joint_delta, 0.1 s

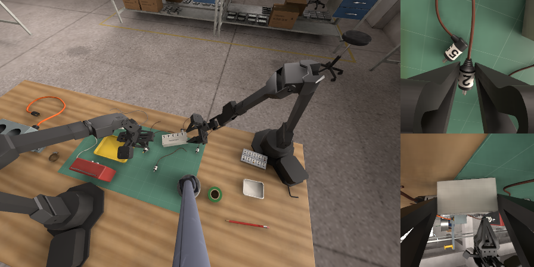R joints 58 15 134 140 30 -157, 243 -58 29, 14 82 -55, -99 17 0, 55. L joints 58 9 112 7 60 -145, 234 153 55, -10 -5 -99, -33 -94 8, 14. Camera -97 -20 649, 47 -15 -87, -31 -95 0

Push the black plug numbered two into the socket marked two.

R500500500500500500490 L542583355432576572490
